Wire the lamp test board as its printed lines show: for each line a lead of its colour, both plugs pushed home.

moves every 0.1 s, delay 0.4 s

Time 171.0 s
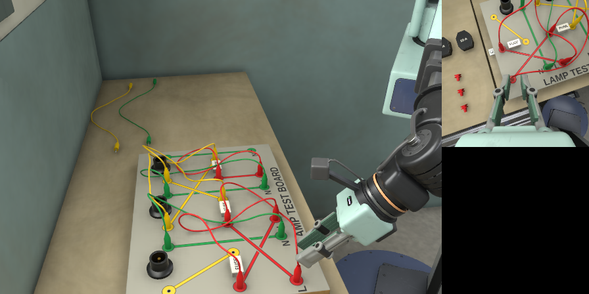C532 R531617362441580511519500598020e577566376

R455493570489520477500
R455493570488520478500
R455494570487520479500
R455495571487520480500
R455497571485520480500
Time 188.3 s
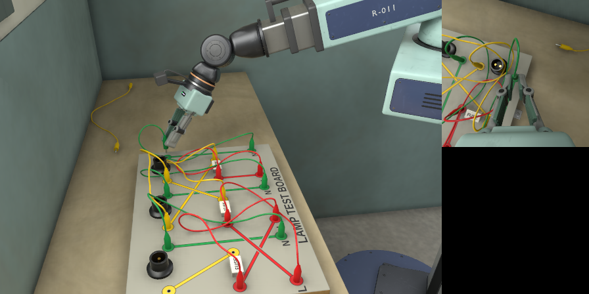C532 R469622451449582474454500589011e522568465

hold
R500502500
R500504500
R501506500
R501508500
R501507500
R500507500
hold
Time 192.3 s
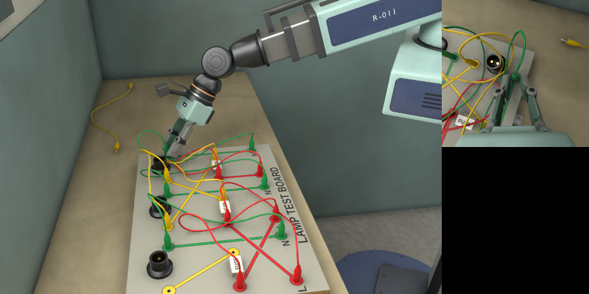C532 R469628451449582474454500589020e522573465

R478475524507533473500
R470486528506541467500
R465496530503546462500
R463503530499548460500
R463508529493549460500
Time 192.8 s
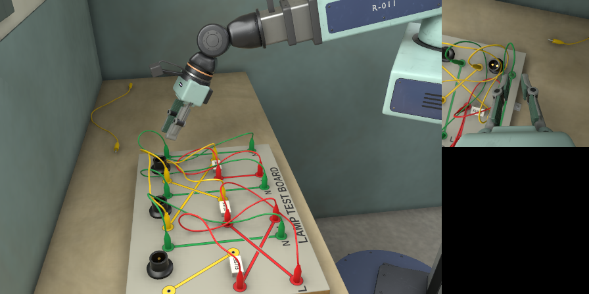C532 R469617454453586480462501593023e518561463

R463512528488549461500
R462514527483549463500
R462516526478549465500
R461517525473548469500
R460518525469548473500
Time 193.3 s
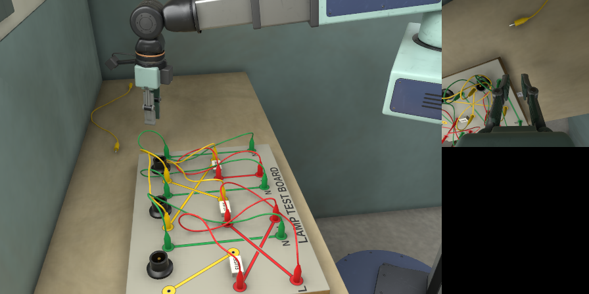C532 R456614465498600499525502597023e482554465

R461518524467546478500
R463519522467544483500
R469519517472537488500
R475519511477529493500
R484516505485518496500
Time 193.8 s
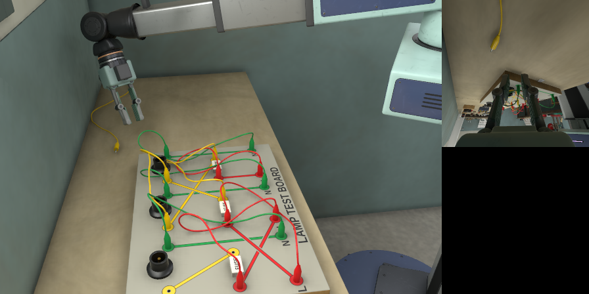C532 R441620475529586459580502560023e449567494

R491513500492510499500
hold
hold
hold
R500501500500500500500
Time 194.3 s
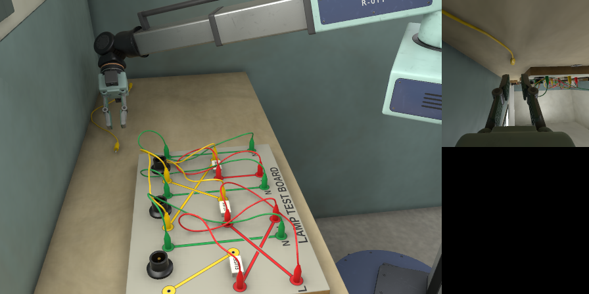C532 R430627482514561422598500518023e445587519

hold
hold
hold
R501502496
R502506492500501500500
R503511487
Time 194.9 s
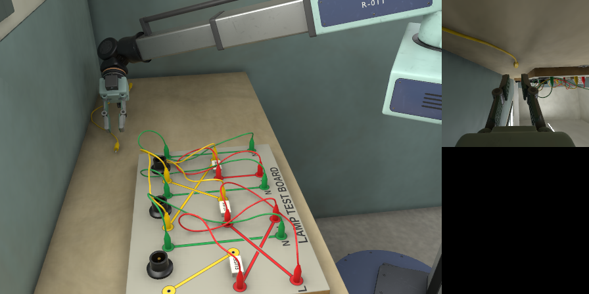C532 R428629481510557419599500512023e446590520

R504516485500502500500
R504518485
R503518488500502500500
R502513492
R501509496500501500477
R500505498500500500500
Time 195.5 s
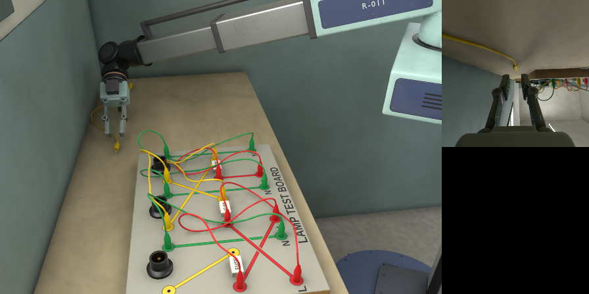C532 R429632478509557419599500511023e447592517

hold
hold
R500501500
hold
hold
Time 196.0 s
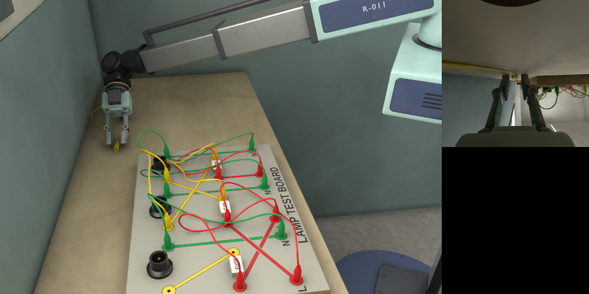C532 R430637475508557418600500509021e448597515

hold
R500494499501500500500
R501487496502499500500
R504477486506496501500
R507470474511491502500
R511468456517485503500
R515469440523480505500
R517473427527475508500
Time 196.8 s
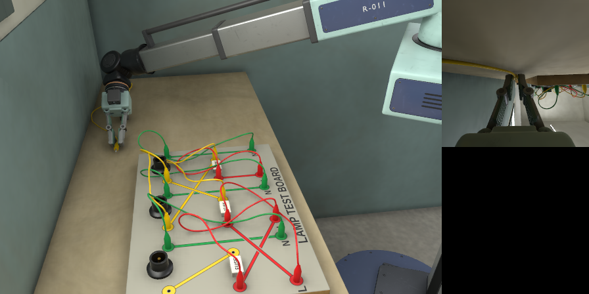C532 R430637475508557419600500510010e448596514

R518478420529471511500
R517482416528468513500
R515485414526466515500
R512487413523464517500
R509489412520462518500
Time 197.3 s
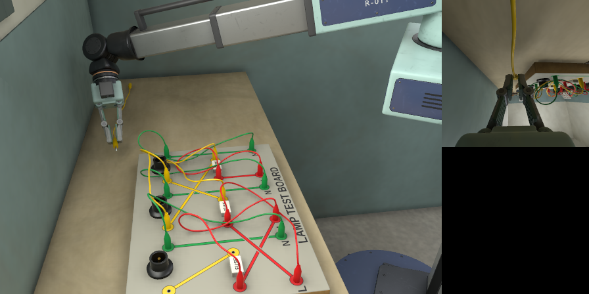C532 R434625458519575437596500529010e447577490

R506490411517460520500
R503491410514459521500
R501491409511458522500
R500491410509457523500
R501490411506457523500
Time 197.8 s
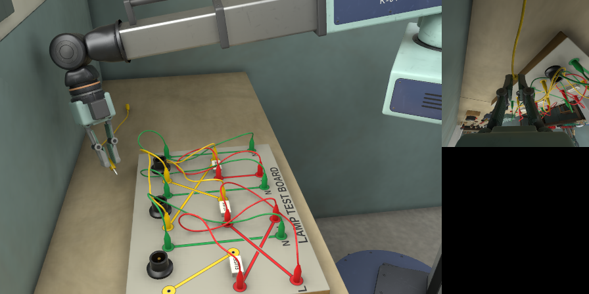C532 R439619424521595478572500569010e452561440

R506489415504458524500
R519486425501460525500
R534483437499462525500
R553480452496465524500
R567481464494467523500
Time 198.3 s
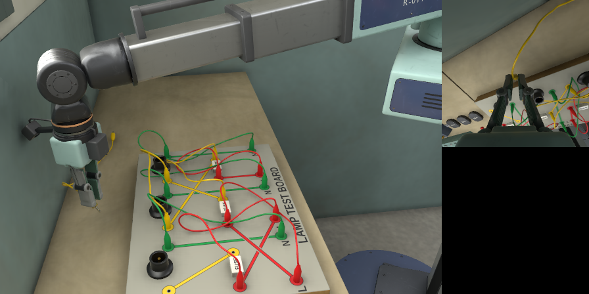C532 R440615389497600500523501597010e464556398

R575490472492469522500
R576502478491471520500
R566518482491476516500
R552529486492481511500
R534534491495487507500
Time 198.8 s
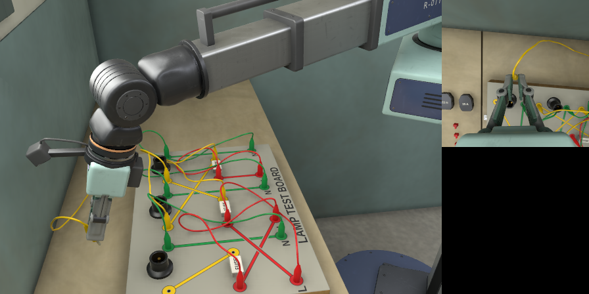C532 R450610366469595492476500597010e493553383

R520534494
R509527498
R504520499
hold
hold
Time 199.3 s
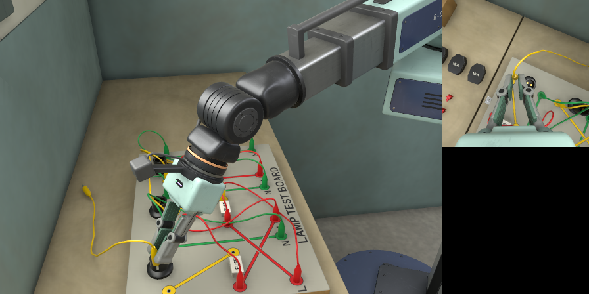C532 R478615357454583468443500582010e523563389

hold
hold
hold
hold
hold
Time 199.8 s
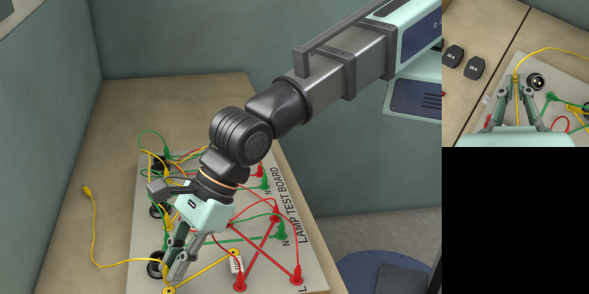C532 R480622356454582466440500580010e525569390

R500502500
R500504500
R500506500
R500508500
R500508500
R500507500
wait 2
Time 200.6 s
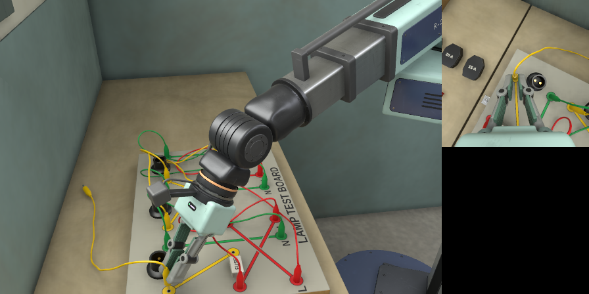C532 R480624356454582466440500580010e525570390

hold
R500504501
R500506501
R500510501
R500513501
R500514500
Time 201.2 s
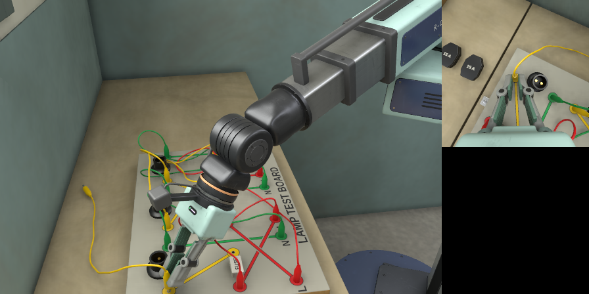C532 R480625356454582466440500580010e526572390

R500513500
hold
hold
R499507500
R499503500501499498500
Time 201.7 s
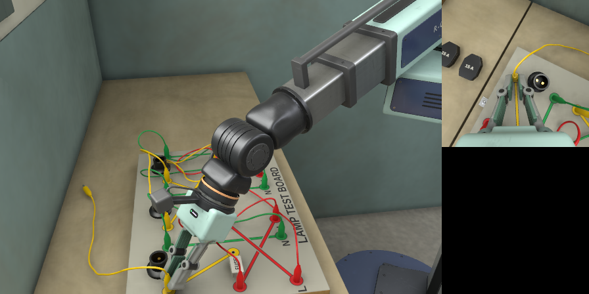C532 R480627356453581465440500580010e526574390

R499502500
hold
R499502500501500499500
hold
hold
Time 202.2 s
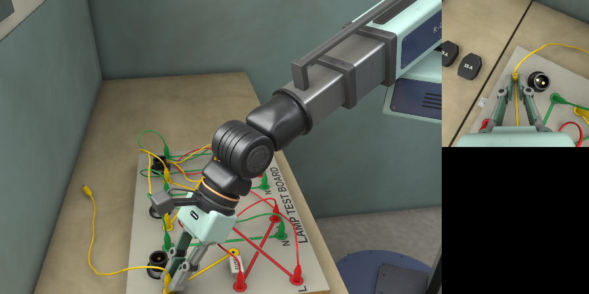C532 R480628356453581465440500580011e526575390

hold
R500500500500500500500
hold
hold
hold
R500500500500500500510
R500500500500500500506
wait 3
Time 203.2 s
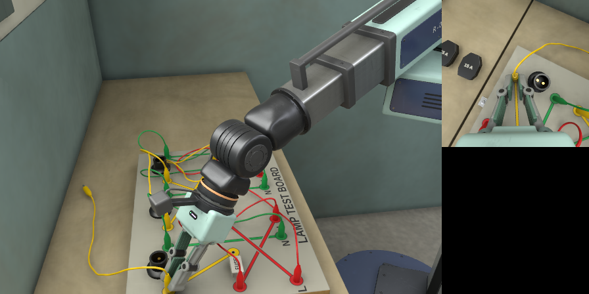C532 R480628356454582465440500580011e525574390

hold
R499499500
R499495499
R498490499
R498486499
R498486499
hold
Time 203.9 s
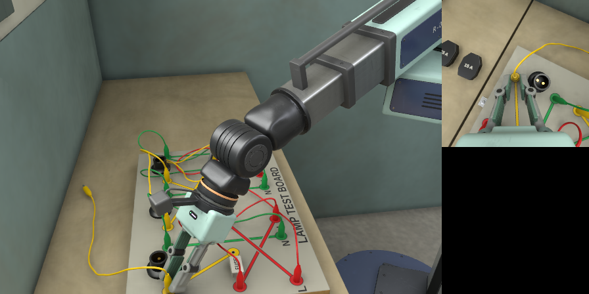C532 R480628356454582465440500580017e525574390

hold
hold
R500499500501500500483
hold
hold
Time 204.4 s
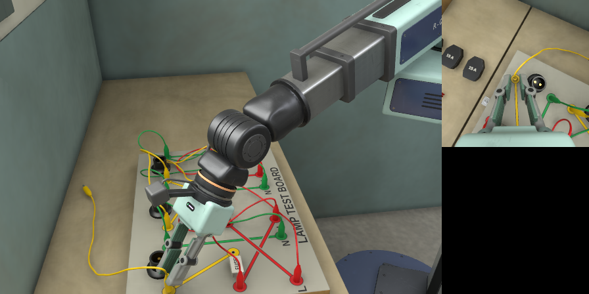C532 R479623356454582465440500580017e525570390

hold
R500502500
R500504500
R500506500
R501510500
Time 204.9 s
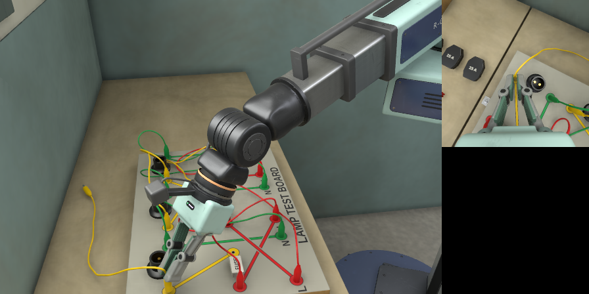C532 R479623356454582466440500580006e525570390

R501513500500500499500
R500515500
R500516500
hold
R500511500
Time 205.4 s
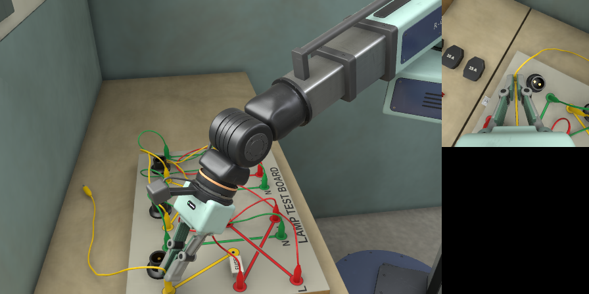C532 R480623356453581465440500580005e525570390

R500506500
R500503500
R500502500
hold
hold
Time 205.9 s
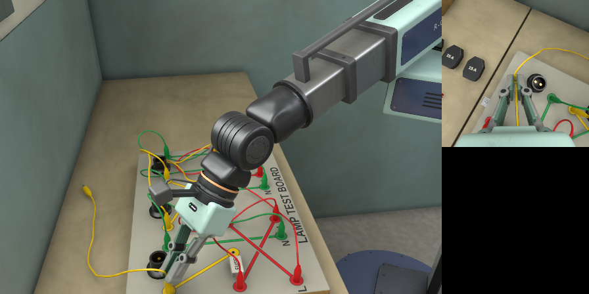C532 R480624356453580464440500580005e526572390

R500500500500500500500
hold
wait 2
R499501500500500500514
hold
hold
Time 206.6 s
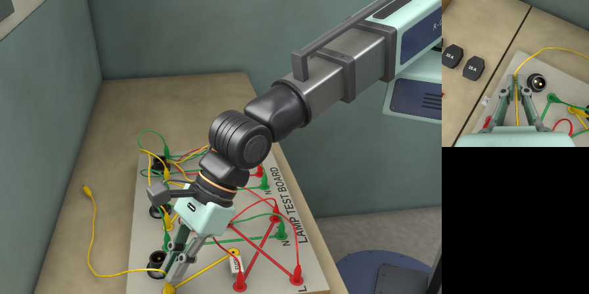C532 R480624356454582465440500580005e525571390

hold
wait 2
R501494501
R502487502501500499500
R502475507502497497500
R499467512505493494503
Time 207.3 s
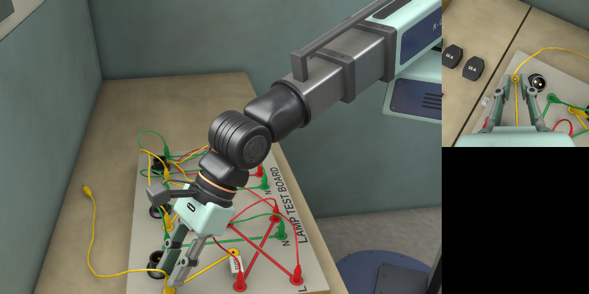C532 R479624356454582465440500580020e525571390

R491466522510486489500
R481469531516477484500
R470479541524468480500
R460488549532461477500
R454496554538457478500
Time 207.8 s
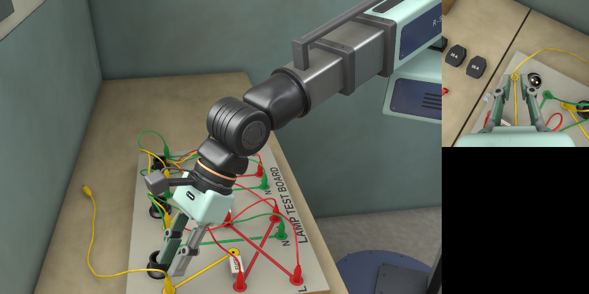C532 R480619357456583466439500579020e524565391

R451500557542455481500
R449505559545455486500
R449508560547455491500
R448514560548455498500
R447518559548455504500
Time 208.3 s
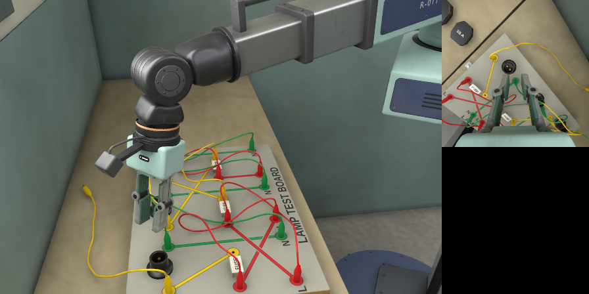C532 R469610373490598485412498547023e496551393

R448524556546456509500
R451528552543458513500
R458530544535464514500
R466530535526471513500
R477525523516481510500
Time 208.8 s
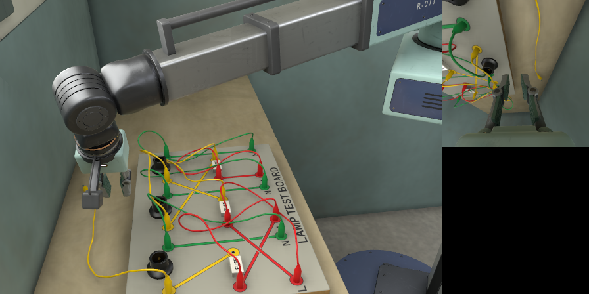C532 R451613394496593537400498493023e475559384

R486519514509488506500
R493511506
hold
R499502501
R500501500500500501500
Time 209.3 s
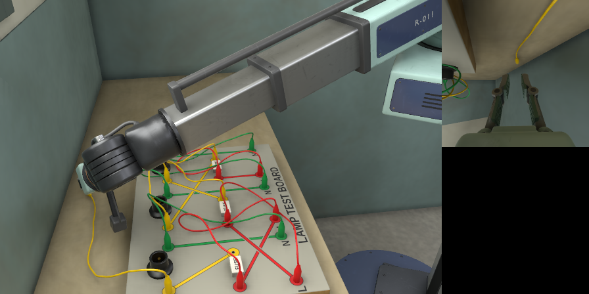C532 R433624414456561565417500444023e480582388

hold
hold
hold
R498502503
R495505506
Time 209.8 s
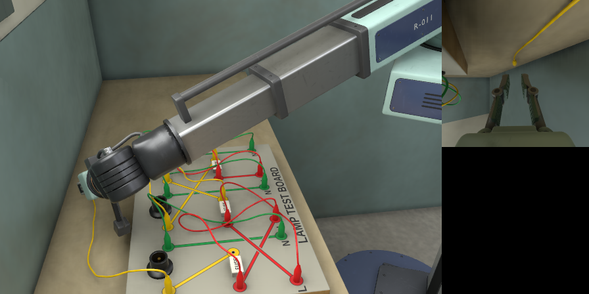C532 R432627415451558565420500440023e481587389

R491510513500501500500
R487515518
R485519521500502500500
R485521520
R488520516
R492517511
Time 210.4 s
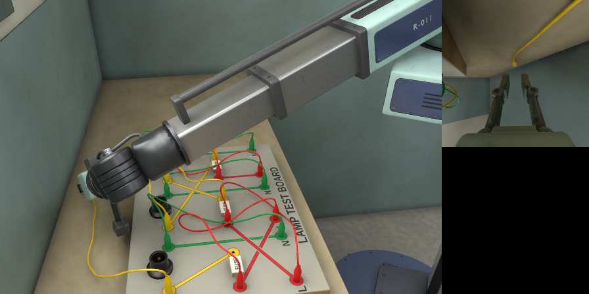C532 R430628417451558565420500440023e480588390

R496512506
R498508503500500500477
R500504501
hold
hold
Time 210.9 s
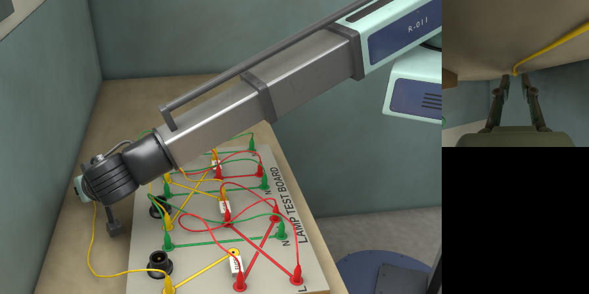C532 R425636424452558566419500441023e474595396

hold
hold
hold
hold
R500495499
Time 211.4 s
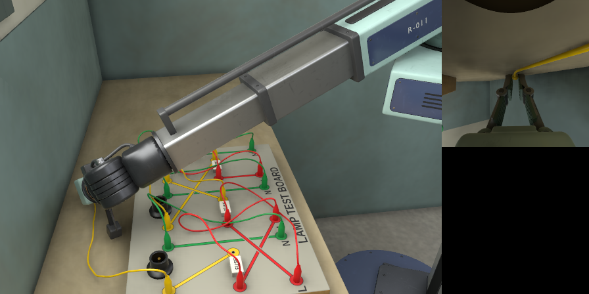C532 R425637425452557566419500441010e474596396

R502487498499500499500
R509474493495501496500
R519463488491501493500
R533454479484501488500
R545452471478501484500
R556452464472501480500
R562456459469501478500
R567461456466501476500
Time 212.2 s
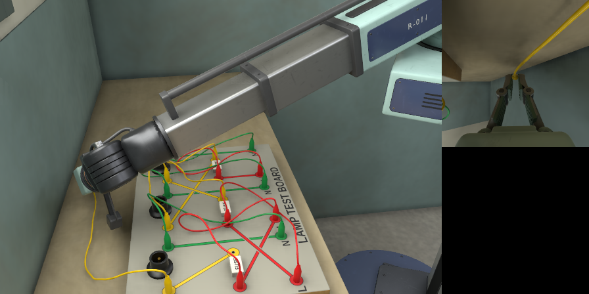C532 R427631423454561564419500442010e475589396

R571466455465501476500
R574473454464502475500
R576480454463502475500
R577490453463502474500
R577499453462502474500
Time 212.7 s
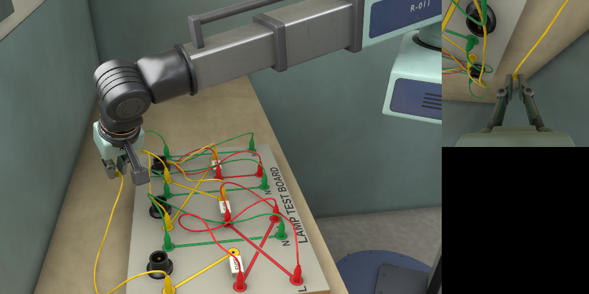C532 R450612408477591534418500443010e485559399

R575510455463502475500
R570519458465502477500
R560526464470502481500
R548531472476501485500
R532532481484501490500
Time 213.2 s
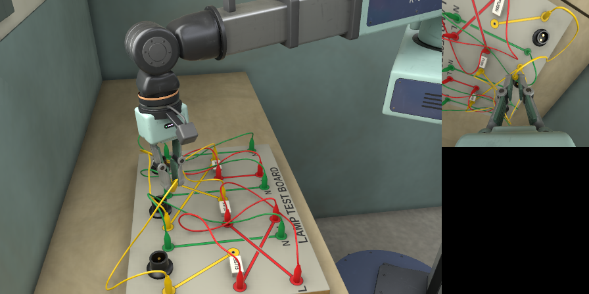C532 R477606392506599491416500445010e497548407

R518531489491501494500
R508525495
R503518498
R501511500499500499500
hold
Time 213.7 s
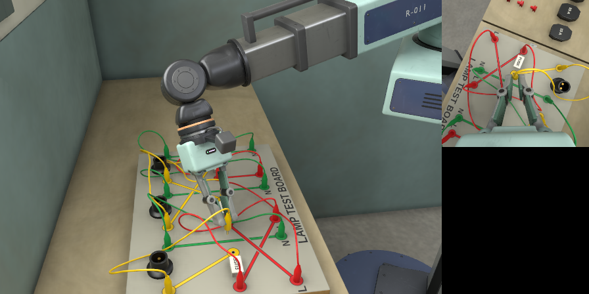C532 R500617378529584453415499447010e506563413

hold
hold
hold
hold
hold
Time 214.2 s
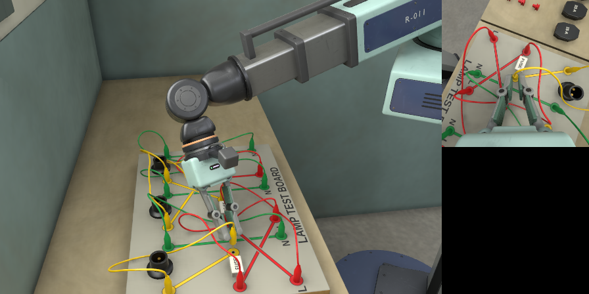C532 R501623377530582451415500447010e507570414

R500502500
R500503500
R500506500
R500508500
R500508500
R500507500
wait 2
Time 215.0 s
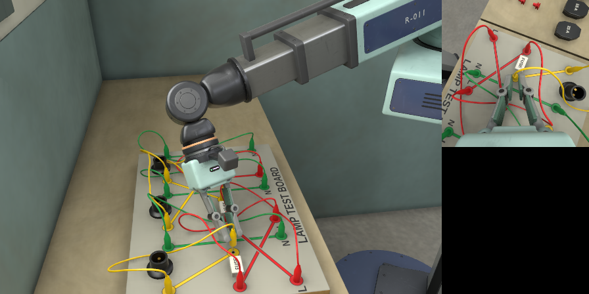C532 R502624377530582451415500447011e507571414

hold
R500503500
R500506500
R500509500
R500512500
R500512500
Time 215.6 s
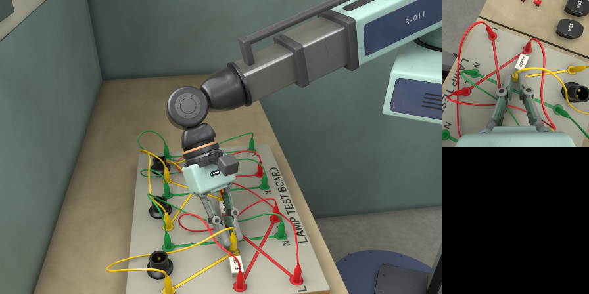C532 R502626377530581451415500447011e507573414

R500512500
hold
hold
R500504500
R500501500
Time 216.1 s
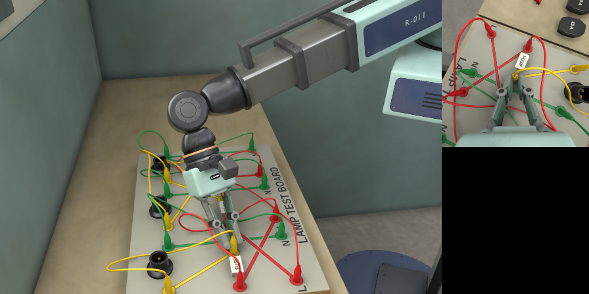C532 R502628377531581450415500447011e506575414

R500500500
hold
hold
R500500501501500500510
R500500501501500500509
hold
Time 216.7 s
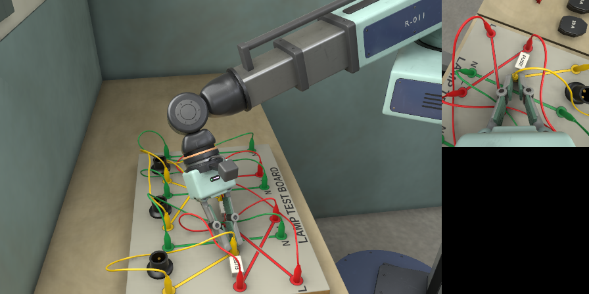C532 R502629377531581450415500447011e506575414

hold
hold
hold
hold
hold
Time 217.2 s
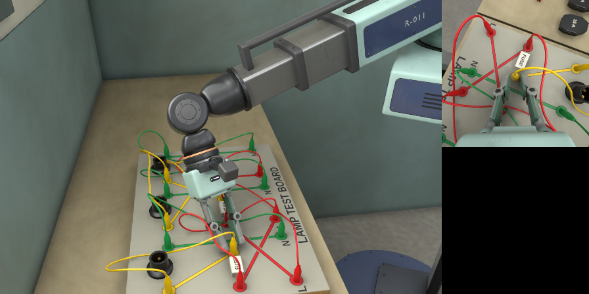C532 R502629377530582451415500447020e506575414

R500495500
R499488501
R498475503
R496462505500500500503
R496449506
R496441506
R497440505
R498444503
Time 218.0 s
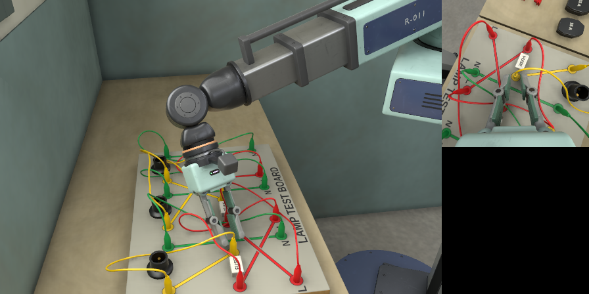C532 R501624378531582451415500447020e506572414

R500456501
R500469500
R500482500
hold
R500497500
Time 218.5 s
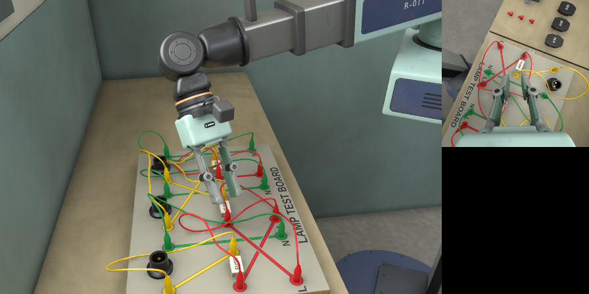C532 R500602380530582452415500447023e506554416

hold
hold
hold
hold
hold
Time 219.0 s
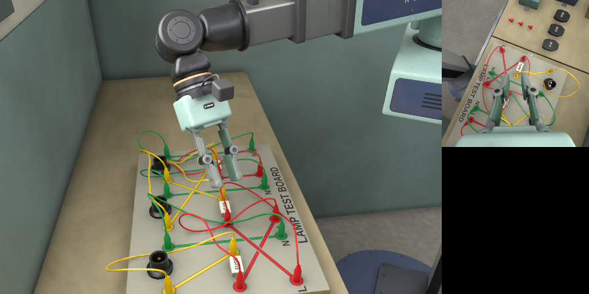C532 R500596380530582451415500447023e506547416

hold
hold
hold
hold
hold
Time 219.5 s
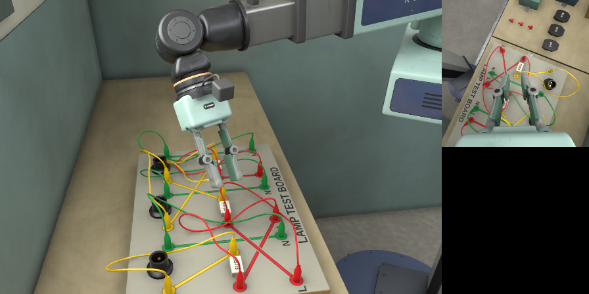C532 R500596380530582451415500447023e506548416

hold
hold
hold
hold
hold
